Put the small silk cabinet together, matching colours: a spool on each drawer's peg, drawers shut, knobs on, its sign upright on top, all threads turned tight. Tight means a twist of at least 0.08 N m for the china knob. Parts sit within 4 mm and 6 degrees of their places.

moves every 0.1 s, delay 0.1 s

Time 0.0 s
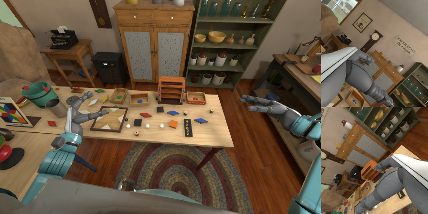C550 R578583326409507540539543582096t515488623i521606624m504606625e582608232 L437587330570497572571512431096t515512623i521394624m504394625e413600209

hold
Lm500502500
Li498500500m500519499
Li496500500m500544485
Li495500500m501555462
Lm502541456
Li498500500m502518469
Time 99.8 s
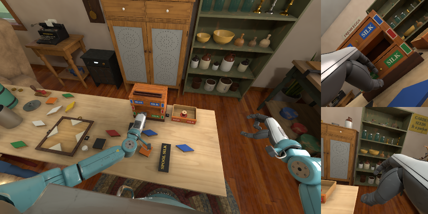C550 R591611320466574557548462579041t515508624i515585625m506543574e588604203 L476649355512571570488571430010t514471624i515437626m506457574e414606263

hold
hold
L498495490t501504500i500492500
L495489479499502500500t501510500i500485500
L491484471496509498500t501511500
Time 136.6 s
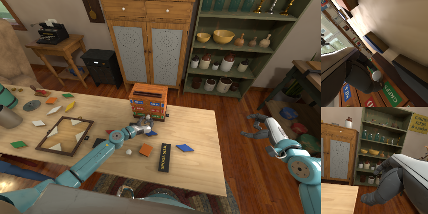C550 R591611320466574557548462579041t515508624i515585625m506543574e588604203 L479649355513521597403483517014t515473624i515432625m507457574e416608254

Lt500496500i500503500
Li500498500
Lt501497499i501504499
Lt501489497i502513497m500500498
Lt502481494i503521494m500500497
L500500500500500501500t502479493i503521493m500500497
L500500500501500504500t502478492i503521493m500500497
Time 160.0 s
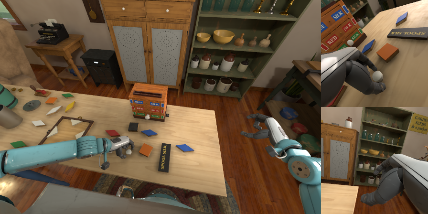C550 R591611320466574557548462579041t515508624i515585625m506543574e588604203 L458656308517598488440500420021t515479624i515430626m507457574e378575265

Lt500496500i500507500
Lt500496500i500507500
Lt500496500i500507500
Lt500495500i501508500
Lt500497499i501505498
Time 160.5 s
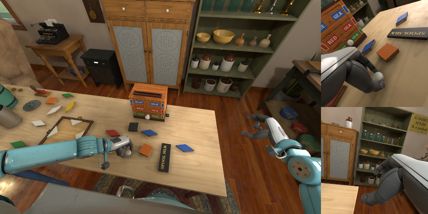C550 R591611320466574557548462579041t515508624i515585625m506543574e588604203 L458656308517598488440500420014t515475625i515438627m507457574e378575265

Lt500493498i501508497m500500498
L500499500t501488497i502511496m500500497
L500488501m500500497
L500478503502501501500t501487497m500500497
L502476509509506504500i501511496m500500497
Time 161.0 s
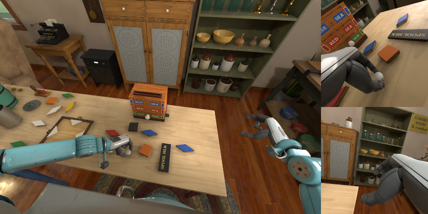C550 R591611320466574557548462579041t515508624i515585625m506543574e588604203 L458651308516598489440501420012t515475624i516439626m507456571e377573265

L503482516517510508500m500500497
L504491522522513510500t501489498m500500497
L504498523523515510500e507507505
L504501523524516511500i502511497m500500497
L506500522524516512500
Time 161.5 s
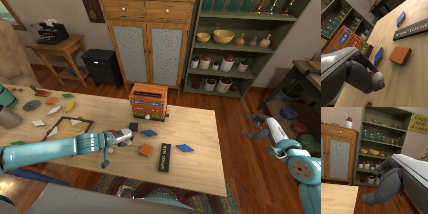C550 R591611320466574557548462579041t515508624i515585625m506543574e588604203 L459647321501597524421515440013t515475624i515439625m507456566e379575267

L508499520524516512500m500500497
L509498519524516513500
L510497518523516513500
L511495517523516513500t501488497m500499499
L512494515523515513500
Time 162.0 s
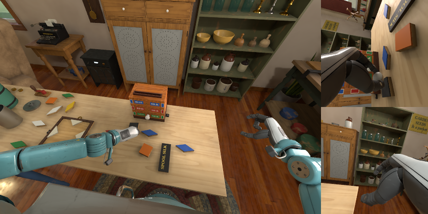C550 R591611320466574557548462579041t515508624i515585625m506543574e588604203 L463645332493577564405514474013t515475624i516439626m507456563e383581268

L513494513523515514500
L515493511523516514500
L516492511523516514500
L517492509522515514500
L518492509522514514500
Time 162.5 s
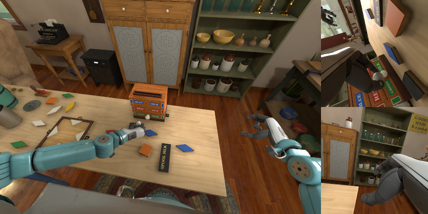C550 R591611320466574557548462579041t515508624i515585625m506543574e588604203 L472640339500543590400493503013t515474624i516439626m507455563e388586269

L518492512520514513500
L516493517517512511500e510503513
L511496521511507507500e510501515
L506498521
L503499513
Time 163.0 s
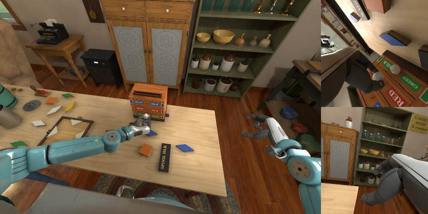C550 R591611320466574557548462579041t515508624i515585625m506543574e588604203 L479636349511520597405474516013t515474624i516439626m507455563e394588275

L501500504
hold
hold
L500500502
L500500504
L500499505t502489498
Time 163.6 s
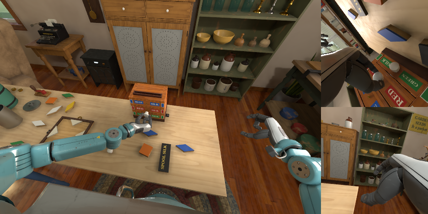C550 R591611320466574557548462579041t515508624i515585625m506543574e588604203 L479636350511520597405475516013t515474624i516439626m507455563e395588276

L500499506
L500500506
L500500506
L501500506
L501500506
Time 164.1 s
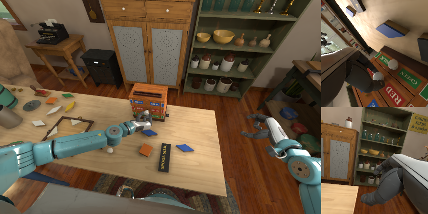C550 R591611320466574557548462579041t515508624i515585625m506543574e588604203 L479635353511520597404475516013t516474625i516439626m507455563e396588277

L501500506
L500500505
L500500500
hold
hold
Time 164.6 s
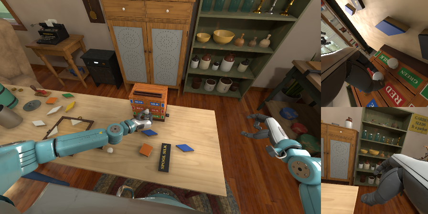C550 R591611320466574557548462579041t515508624i515585625m506543574e588604203 L480635354511520597404475516013t516475625i516439626m507455563e396588278

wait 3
Lt501492498i501507498
Lt500498500i500502500
Lt500501500i500499500
Lt500501500i500499500
Lt500502500i500498500
Lt500502500i500498500
Lt500504500i500493500m500500502
Lt500502500m500503504
Lt500499500i500496500m500502508
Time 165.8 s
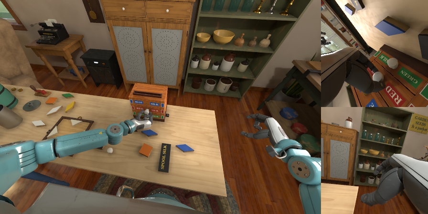C550 R591611320466574557548462579041t515508624i515585625m506543574e588604203 L480635354511520597404475516020t516479625i516433626m507455564e396588278

Lt500497500m499501507
Li499500499m499499506
Lm500500502
L499499500t499499500m500500502
L496493500500501501500m500499502
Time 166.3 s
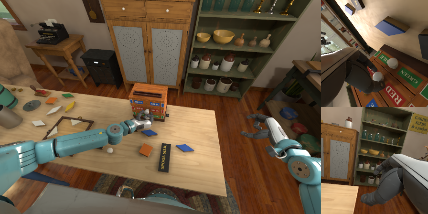C550 R591611320466574557548462579041t515508624i515585625m506543574e588604203 L480635354511520597404475516018t516477625i515430625m506457572e396588278

L494490500
L494498500i500501500
L495507501
L494511502
L491510502
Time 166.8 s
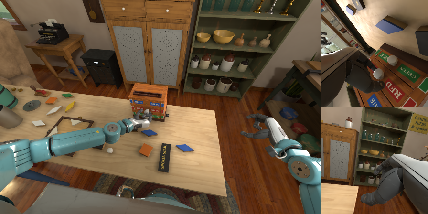C550 R591611320466574557548462579041t515508624i515585625m506543574e588604203 L477635354512520597405474517019t515476625i515428625m506456574e394587277

L488507502i501504500
L486502503
L485497503i501507499
L488492503
L494488502i500506499
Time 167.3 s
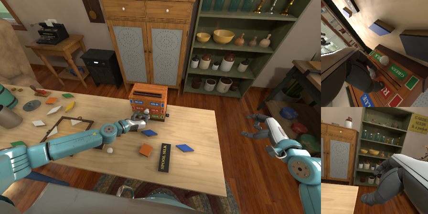C550 R591611320466574557548462579041t515508624i515585625m506543574e588604203 L471636355511520597405474516018t515476625i516430626m506456574e392587273

L499485501
L505486499i499501500
L509489499i498498500
L512493498i498495501
L514498498i498492501
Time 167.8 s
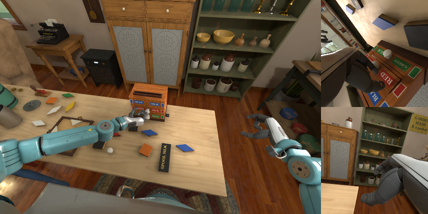C550 R591611320466574557548462579041t515508624i515585625m506543574e588604203 L472630356511520597405474516014t515476625i516438624m506456574e390582278

L514504497i499492502
L513510497i498490502
L508515499i499490502
L502518500i499493501
L496515501i500497500
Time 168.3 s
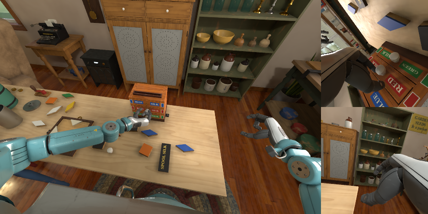C550 R591611320466574557548462579041t515508624i515585625m506543574e588604203 L477633355511520597405474517020t515476625i514427626m506456574e394586278

L493512501i501501499
L489507502i501502499
L488502502i501504499
L487497502i500506499
L488492502i500508499
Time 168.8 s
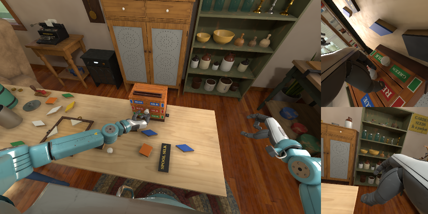C550 R591611320466574557548462579041t515508624i515585625m506543574e588604203 L473637355511520597405474517021t515476625i515424626m506456574e393588274

L493488502i500508499
L499484501i499507499
L506482500i499505500
L510488498i498500501
L513494498i498496501e503495510
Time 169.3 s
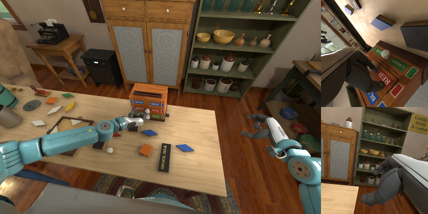C550 R591611320466574557548461579041t515508624i515585625m506543574e588604203 L471631356511520597405474516015t515476625i516438624m506456574e390582277

L514499498i498493501e506499509
L514505497i499492501
L512510497i499491501
L507515498i499491501
L501518499i499493501
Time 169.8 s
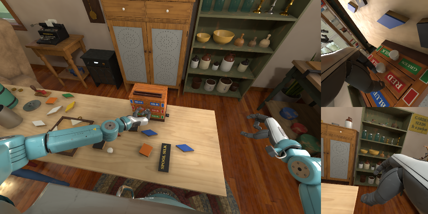C550 R591611320466574557548462579041t515508624i515585625m506543574e588604203 L477631355512519597405474516018t515476625i514431625m506456574e393584279

L496516501i500498501
L493512501500500500500
L490510501i501503500
L489507501i501505499
L493503501i501506499
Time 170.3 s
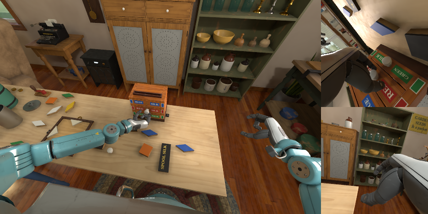C550 R591611320466574557548462579041t515508624i515585625m506543574e588604203 L474638355511520597405474517021t515476625i515426626m506456574e394589274

hold
Li500504499
Li500504499
L505500499
L521501497
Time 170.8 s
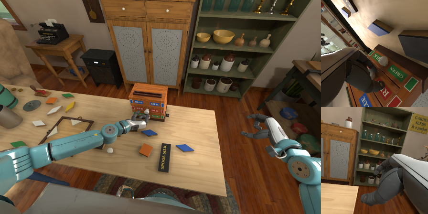C550 R591611320466574557548462579041t515508624i515585625m506543574e588604203 L474638356511520597405474516017t515476625i515432625m506456574e395589274

L531501495
L521496496
L507491498i500499501
L503487499t499496499i500498501
L506487499t497495499
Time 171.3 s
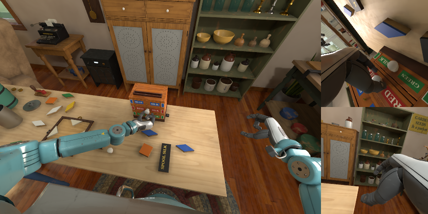C550 R591611320466574557548462579041t515508624i515585625m506543574e589604203 L482636354511520597405474516022t518480625i515431626m506456574e398588279

L510488498
L507490498t496492499
L489493501t498490498
L473498505
L479503504t501499500
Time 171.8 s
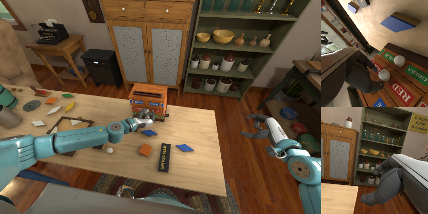C550 R591611320465574557548462579041t515508624i515585625m506543574e588604203 L479631355511520597405474516015t514473624i516430626m506456574e394584280

L493509501t501503501
L497513501i500503499e503507495
L494514502
L489512502i501505499
L493510501i501506499
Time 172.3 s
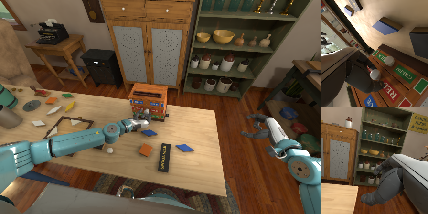C550 R591611320466574557548462579041t515508624i515585625m506543574e588604203 L475637355512520597405474517019t514475625i515426626m506456574e394588276

L512506499i501507499
L527502496i500506499
L520496497i500501500
L507491499i499498501
L504487499
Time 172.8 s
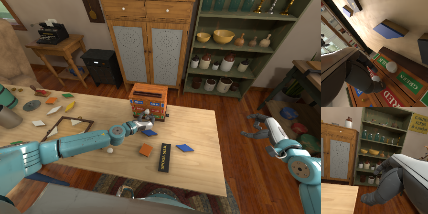C550 R591611320466574557548462579041t515508624i515585625m506543574e588604203 L482637354511520597405474516020t517479625i516432625m506456574e398588279

L506487499t498496499
L510488498t497494499
L507490498t497492498
L489493501t498490498
L473498505t500493499
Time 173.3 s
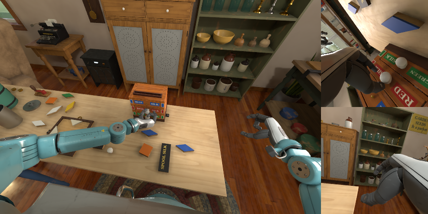C550 R591611320465574557548462579041t515508624i515585625m506543574e588604203 L482632354511520597405474516016t514474624i515430626m506456574e395585281

L479504503t501500500
L493509501t501503501
L497513501i501503499
L494514502
L490512502i501505499
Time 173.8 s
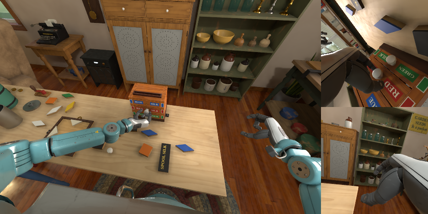C550 R591611320465574557548462579041t515508624i515585625m506543574e588604203 L476636355512520597405474517019t515475624i514426626m506456574e394587276

L493509501i501507499
L512506499
L526502496i501507499
L521496497i500501500
L508491499i500498500
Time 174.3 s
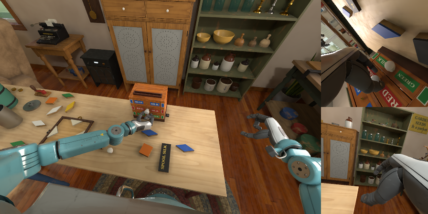C550 R591611320466574557548462579041t515508624i515585625m506543574e588604203 L481638354511520597405474516019t516479625i516434625m506456574e398590277

L504488499
L506487499t497496499e497489511
L510488498t496494499
L509490498t495492499
L497494499t496490498
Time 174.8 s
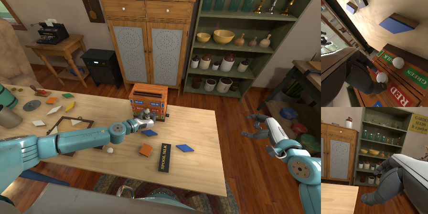C550 R591611320466574557548462579041t515508624i515585625m506543574e588604203 L484632354511520597405474516021t514479625i516431625m506456574e397585282

L486498502500500498500t498492498
L487502502499500492500t500498500
L496503501498500487500t502502501e504524470
L501503501498501485500t502503501e516536459
L500503501498500487500e529544448
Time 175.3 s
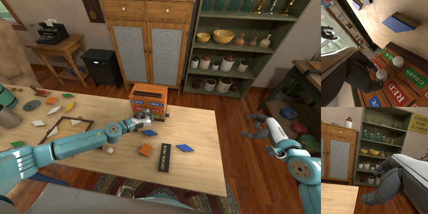C550 R591611320466574557548462579041t515508624i515585625m506543574e588604203 L481632355516520597402491518016t514474624i516431625m506456574e398594270

L495507500497499490500e536541449
L494506499498499491500t501500500
L496504500499499490500t501500500
L498502501500499492500
hold
